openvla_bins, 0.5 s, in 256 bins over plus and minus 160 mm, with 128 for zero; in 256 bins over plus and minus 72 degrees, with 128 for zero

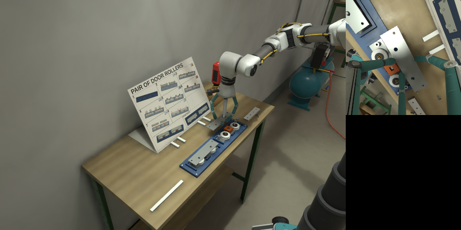R 230 26 1202, 0 80 60, 19 -59 79, 42, tips 0 -26 198, 30 17 200, -20 7 198. Base. Camera 801, -1 -80 -60

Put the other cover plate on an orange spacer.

145 144 121 128 128 128 41 128 128 128 128 128 128 128 129 128 128 128 128
